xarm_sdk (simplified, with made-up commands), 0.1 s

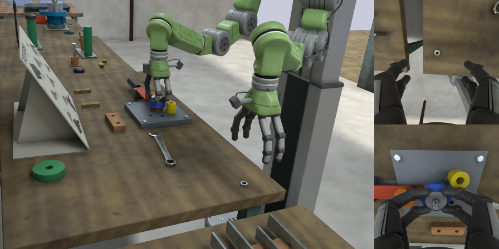R 552 5 950, 0 0 -100, -4 100 0, 20, tips 19 -19 130, 18 17 130, -18 17 130, -18 -18 130. L 483 511 1006, 0 0 -100, 6 -100 0, 111, tips 19 62 147, 18 -65 147, -18 -65 147, -18 64 147. Base. Camera 1017 1225 1424, -40 -83 -39, -91 41 7
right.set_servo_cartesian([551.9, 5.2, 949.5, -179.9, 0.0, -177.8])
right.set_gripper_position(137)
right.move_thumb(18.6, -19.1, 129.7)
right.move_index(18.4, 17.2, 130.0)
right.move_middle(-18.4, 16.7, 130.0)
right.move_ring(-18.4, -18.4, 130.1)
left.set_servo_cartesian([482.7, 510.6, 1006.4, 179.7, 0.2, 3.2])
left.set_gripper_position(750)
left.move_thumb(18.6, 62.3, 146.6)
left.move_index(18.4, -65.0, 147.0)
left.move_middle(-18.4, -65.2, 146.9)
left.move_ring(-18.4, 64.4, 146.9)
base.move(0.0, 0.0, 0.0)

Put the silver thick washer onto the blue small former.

right.set_servo_cartesian([551.6, 5.2, 950.7, -179.8, 0.0, -176.8])
right.set_gripper_position(157)
right.move_thumb(18.6, -20.7, 129.5)
right.move_index(18.4, 19.2, 130.0)
right.move_middle(-18.4, 18.7, 130.0)
right.move_ring(-18.4, -19.4, 130.1)
left.set_servo_cartesian([483.6, 509.1, 993.2, 180.0, -0.2, 5.7])
left.set_gripper_position(654)
left.move_thumb(18.6, 56.3, 146.6)
left.move_index(18.4, -54.0, 147.0)
left.move_middle(-18.4, -54.2, 146.9)
left.move_ring(-18.4, 53.4, 146.9)
